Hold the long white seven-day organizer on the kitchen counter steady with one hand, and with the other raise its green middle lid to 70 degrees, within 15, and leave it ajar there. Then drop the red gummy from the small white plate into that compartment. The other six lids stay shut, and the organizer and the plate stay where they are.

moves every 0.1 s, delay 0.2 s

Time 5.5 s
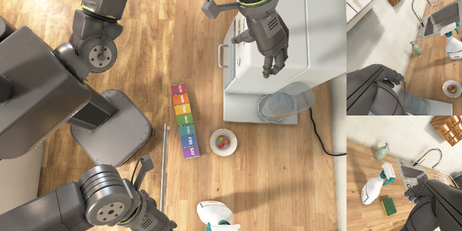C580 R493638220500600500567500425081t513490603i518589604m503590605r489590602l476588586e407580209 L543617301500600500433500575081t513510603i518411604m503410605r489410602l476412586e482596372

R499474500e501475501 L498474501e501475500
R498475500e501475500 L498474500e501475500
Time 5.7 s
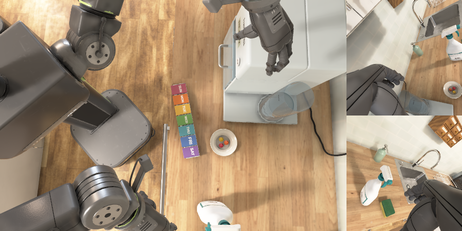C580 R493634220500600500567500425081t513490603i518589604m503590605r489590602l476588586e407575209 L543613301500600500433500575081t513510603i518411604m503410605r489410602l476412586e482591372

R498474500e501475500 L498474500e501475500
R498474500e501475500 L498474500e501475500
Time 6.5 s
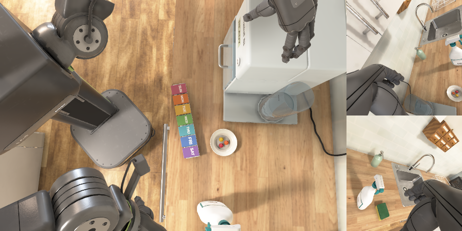C580 R493617220500600500567500425081t513490603i518589604m503590605r489590602l476588586e407558209 L543596301500600500433500575081t513510603i518411604m503410605r489410602l476412586e482574372

hold
hold
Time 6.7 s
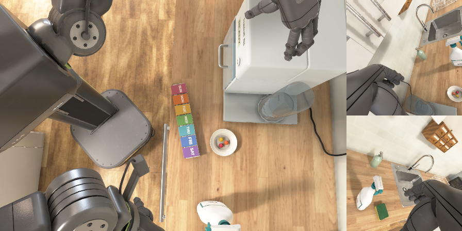C580 R493616220500600500567500425081t513490603i518589604m503590605r489590602l476588586e407557209 L543595301500600500433500575081t513510603i518411604m503410605r489410602l476412586e482574372

Rm500499500
Ri498500500m500487500r500493501l500499501
Ri497500500m500460488r500468497l501483506
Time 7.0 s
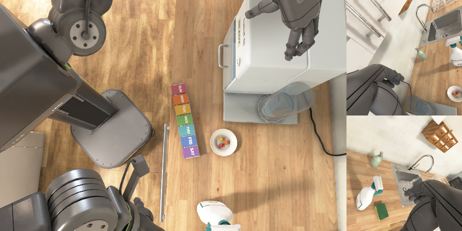C580 R493616220500600500567500425081t513490603i518589604m503589605r489590602l476588586e407557209 L544595301500600500433500575081t513510603i518411604m503410605r489410602l476412586e482574372

Ri496500500m501453471r501447476l505456499
Rm502462460r502453458l506447476
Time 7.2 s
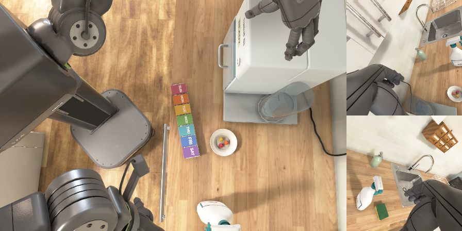C580 R493616220500600500567500425080t513490603i516589604m503575605r489580603l476584588e407557209 L543595301500600500433500575081t513510603i518411604m503410605r489410602l476412586e482574372

Ri498500500m502483468r502474460l504463460
Rm501495483r500495476l501486465
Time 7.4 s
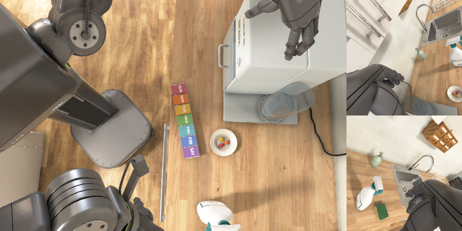C580 R493616220500600500567500425063t513490603i514589604m504542580r491539582l481547586e407557209 L543595301500600500433500575081t513510603i518411604m503410605r489410602l476412586e482574372

Rr500499493
Rr500500495l501500495
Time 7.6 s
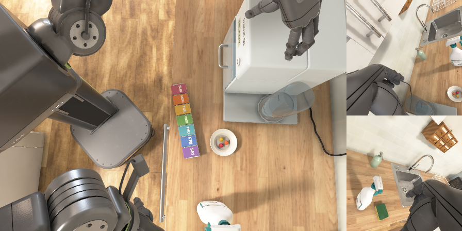C580 R493616220500600500567500425061t513489603i513589604m505537564r491534561l482532555e407557209 L543595301500600500433500575081t513510603i518411604m503410605r489410602l476412586e482574372

R498501502500499499500t500505501i500495501l501500498 L498501500t500495501i500505501m500506500r500506500l500504502
R499505505500497499500t500509500i499490499 L499506500t500489501i500511501m500511500r500511500l500508504
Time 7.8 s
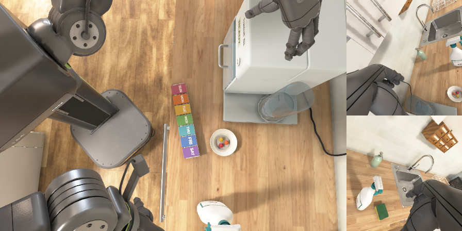C580 R493616220500600500567500426061t513489603i513589604m505537563r491533558l482532551e407557209 L543595301500600500433500575081t513510603i518411604m503410605r489410602l476412586e482574372

R500514510500493497500t500511496i500489496 L499518501500502500500i500512501m500512500r500512500l500508504
R501526517499489496500t500513490i500488489 L501532502500503500500t500488500i500512500m500512500r500512500l500506503
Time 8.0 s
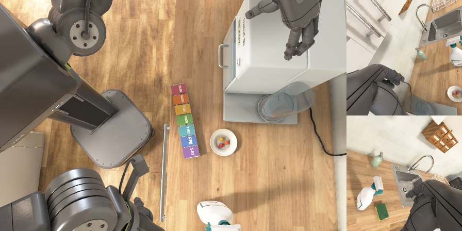C580 R493617220500600500568500426054t513494604i513584605m505537563r491533556l482533550e407557209 L544596301500600500433500575077t513506604i518416605m503416605r490415602l476416588e482574373

R503537524499485494500t500512487i500489488 L501545502500504500500t500488500i500511500m500512500r500512500l501507503e504518510
R504544529499481492500t500511490i500490491 L500555502500505500500t500487500i500511500m500512500r500512500l501509502e502518511
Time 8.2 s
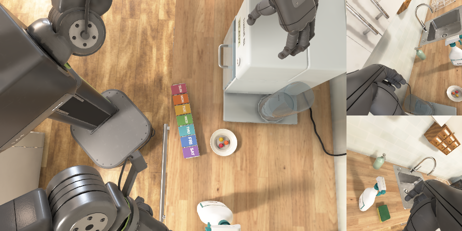C580 R494621222503600500572498430042t513502601i513575600m505537563r491533556l482533550e408558208 L544600301500600500435500576063t513499604i518424606m503423605r490423602l476420590e483576374

R504548531499479492500t500508498i500494499m500500499r500500499l500500499 L498560502500505500500t500487500i500511500m500512500r500512500l500511501
R503550532499478491500t500499500i500501499l500501500 L495562501500505500500t500488500i500512500m500512500r500512500l500512500
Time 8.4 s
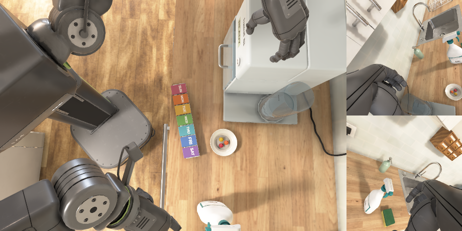C580 R495628227507600499578494438031t513509593i513568593m505537563r491533556l482533550e410559208 L544610301500600500437500577048t513491605i518431606m503430605r490430602l477425592e483580376

R503550532499478492500t500501499i500499499l500500501 L492562501500505500500t500490500i500506500m500505500r500505500l500510500
R503551533500478492500l500500501e527536485 L489562501500505500500t500497500i500506500m500505500r500505500l500504500
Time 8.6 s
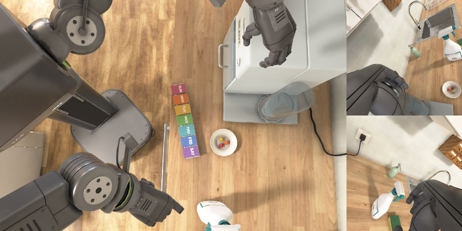C580 R496637233512599499585489449027t513512593i513566593m505537562r492533555l482533549e413562208 L544621302499600500439500579034t513484605i518438606m503437605r490437602l477433592e483583378

R503550533500478492500e529547479 L486561500500505500500t500497500m500503500r500503500l500505500
R504550533500478491500t500501499e529560474 L483561500501505500500t500497499i500504499
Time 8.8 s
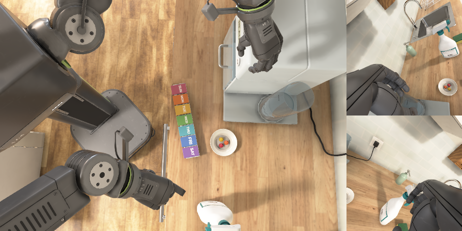C580 R497645238516599500591485461027t513512591i513566592m505537562r492533555l482533550e418566207 L543632302499600500441500581027t513480605i518441606m503440605r490440602l477438592e483585379

R504550532500478491500e526569473 L480560499501505500500t501486496i500509498m500505499
R504550532499478491500e522580473 L478559499500505500500t500499500i500500499m500501500
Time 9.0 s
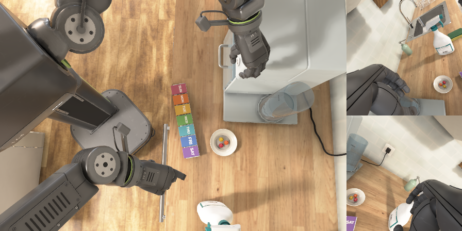C580 R499657246522598503595480476026t513513591i513566591m505537562r492533555l482533550e423576202 L540645302499600500445500583022t513478604i518444605m503443605r490443602l477440592e483586379

R505550532499478490500e516588476 L476558499500505500500i500498501
R505550531499479490500e510593482 L474557499500505500500
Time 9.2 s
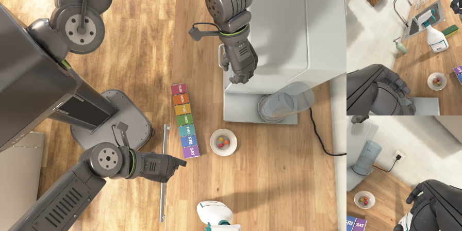C580 R499663250525597505596476486026t513513591i513566591m505537562r492533555l482533550e427589198 L537653302499600500446499584013t513472603i518448604m503445605r490443602l477441592e484586379

R504546528500481491500 L474552499500504501500i500498501
R504536525500484493500e487606489 L476541499500504501500
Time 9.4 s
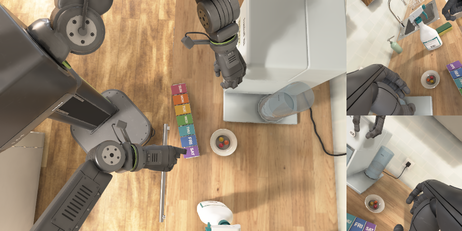C580 R501672256529595508596471499026t513513591i513566591m505537562r492533555l482533550e429604194 L533664301499600500449500586020t513477604i518444605m503444605r490443602l477441592e486587378

R503528521500486494500e467636498 L480532499
R502526515499489495500e450654517 L482527499500503500500
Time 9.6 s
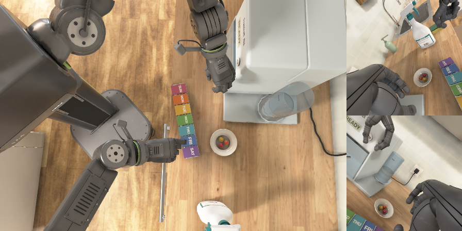C580 R502680263533594512593466512026t513513591i513566591m505537562r492533555l482533550e429618193 L528673301498600500451499587021t513477604i518443606m503444605r490443602l477441592e489588377

R502531510499489495500e448633538 L480530498
R502542515498486493500e462589540 L473539498500503500500
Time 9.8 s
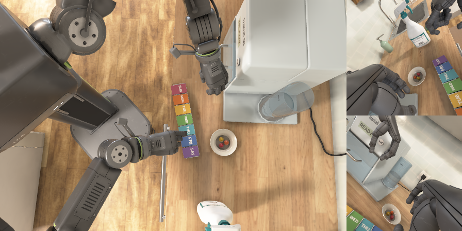C580 R503682265534593514592464517026t513513591i513566591m505537562r492533555l482533550e422645193 L527677301498600500452499588021t513478604i518443606m503444605r490443602l477441592e490590377

R504549523499483492500e481548531 L468547498500504500500
R505552527499481491500e497521521 L467551497500505500500
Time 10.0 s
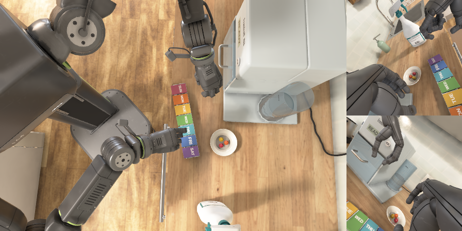C580 R503689267536592516589461524026t513513591i513566591m505537562r492533555l482533550e414663201 L522683301498600500453499588021t513478604i518443606m503444605r490443602l477441592e492595378

R505550525499482493500e504509516 L470549497501504500500
R503547518499485494500 L475544497501503500500
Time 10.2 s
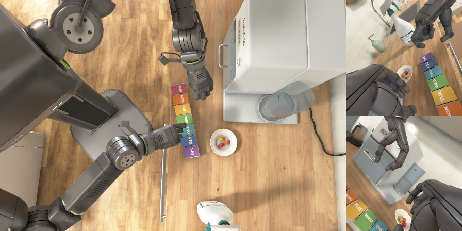C580 R505700274539590521582456537026t513513591i513566591m505537562r492533555l482533550e413668205 L516694300498600499456500590021t513478604i518443606m503444605r490443602l477441592e493603379

R501539512499490496500 L481536498
R500528506 L488526499
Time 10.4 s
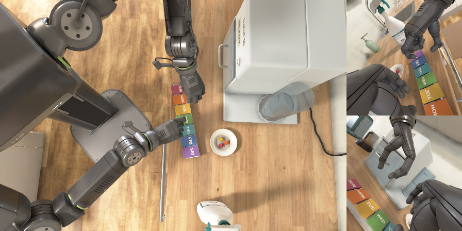C580 R506706276540589523578454543026t513513591i513566591m505537562r492533555l482533550e414669207 L513700300498600500457499590021t513478604i518443606m503444605r490443602l477441592e495610379

R499516503 L493515500500501500500
L497507501
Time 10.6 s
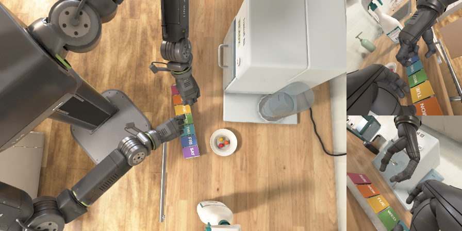C580 R506712278540588524575453546026t513513591i513566591m505537562r492533555l482533550e414670209 L510706300498600500458499591021t513478604i518443606m503444605r490443602l477441592e497613378

R498502500
hold
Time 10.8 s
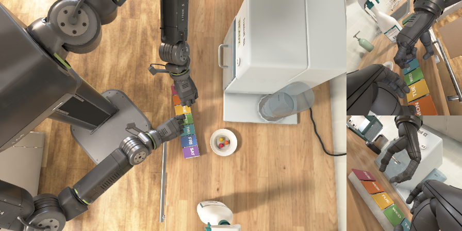C580 R506713278540588524575453546026t513513591i513566591m505537562r492533555l482533550e414670210 L510707300498600500458499591021t513478604i518443606m503444605r490443602l477441592e498614377

hold
hold
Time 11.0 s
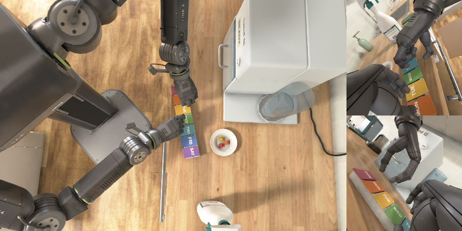C580 R506713278540588524575453546026t513513591i513566591m505537562r492533555l482533550e414670210 L510708300498600500458499591021t513478604i518443606m503444605r490443602l477441592e498614377

hold
hold
R498499500 L498499500
hold
hold
R498499500 L498499500
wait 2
R499501500 L498500500
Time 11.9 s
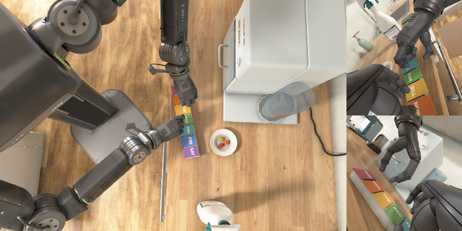C580 R506713278540588524575453546026t513513591i513566591m505537562r492533555l482533550e414670210 L510707300498600500459499591021t513478604i518443606m503444605r490443602l477441592e498614377

R500503501 L498502500
R501507502 L498506500
R502511503 L499510501
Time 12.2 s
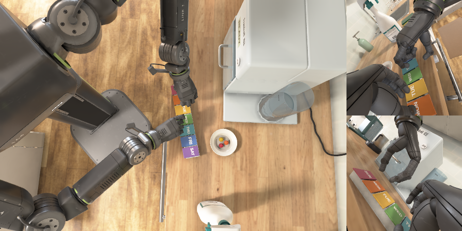C580 R506714278540588524575453546026t513513591i513566591m505537562r492533555l482533550e414670210 L510708300498600500459499591021t513478604i518443606m503444605r490443602l477441592e498615377

R504513504500499500500 L499513501
R505514505e504505514 L499514501500500499500
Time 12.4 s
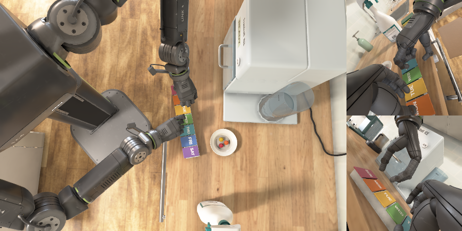C580 R506716279540588524575453546026t513513591i513566591m505537562r492533555l482533550e415671212 L510709300498600500458499591021t513478604i518443606m503444605r490443602l477441592e499615377

R506511505 L498513500
R506508505 L498511500e510504492
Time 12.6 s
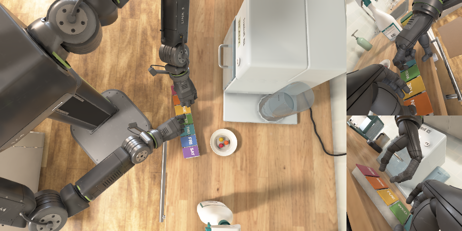C580 R508719280540588525575453547026t513513591i513566591m505537562r492533555l482533550e416671213 L510713300498600500458499591021t513478604i518443606m503444605r490443602l477441592e500617376

R504505504 L498507500
R503502503 L498505500
